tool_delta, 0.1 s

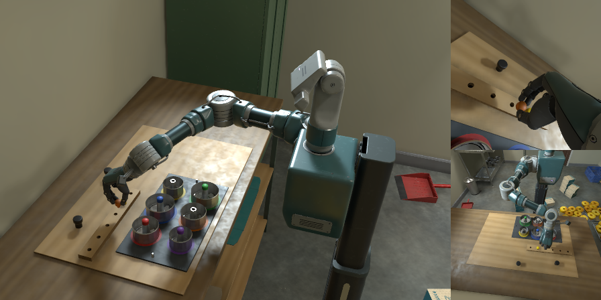R -300 1050 1192, 0 100 0, -92 0 39, 14, tips 15 27 124, 24 57 125, 6 56 125, -10 40 66, -21 40 59. Base. Camera 1135, 2 58 82, 100 -4 0

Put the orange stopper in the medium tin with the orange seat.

R487462470501500502486t501514497i499492497m499495497r500500498l500500498 B500500500
